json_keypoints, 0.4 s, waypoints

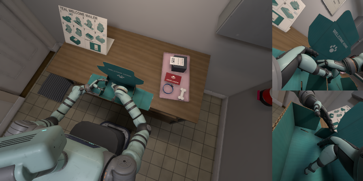R 467 31 814, 2 2 -100, 58 82 3, 80, tips 12 -6 104, 18 86 105, 3 87 106. L 454 106 880, 4 -100 -3, -100 -4 2, 69, tips 23 -1 106, 18 -82 106, 7 -83 106. Base. Camera 201 -231 1797, 31 10 -95, 33 -94 1
{"right": {"points": [464.5, 28.7, 933.5, 438.2, -9.7, 812.1, 496.0, 72.2, 815.1], "thumb": [11.9, -6.5, 104.4], "index": [18.2, 85.7, 105.3], "middle": [3.2, 87.0, 105.7]}, "left": {"points": [449.4, 226.2, 884.3, 409.8, 104.6, 880.8, 498.6, 108.2, 879.4], "thumb": [22.6, -1.0, 106.0], "index": [17.9, -81.9, 106.3], "middle": [7.5, -83.0, 105.5]}, "base": [0.0, 0.0, 0.000]}

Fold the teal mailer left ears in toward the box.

{"right": {"points": [467.7, 29.5, 920.7, 439.1, -10.5, 800.9, 495.6, 68.7, 800.5], "thumb": [13.8, -5.5, 104.4], "index": [18.3, 85.7, 105.3], "middle": [1.1, 82.0, 106.7]}, "left": {"points": [459.2, 228.3, 874.4, 423.1, 107.7, 869.1, 499.6, 109.0, 870.8], "thumb": [13.6, -9.0, 106.2], "index": [17.9, -77.2, 107.3], "middle": [3.5, -79.9, 105.6]}}
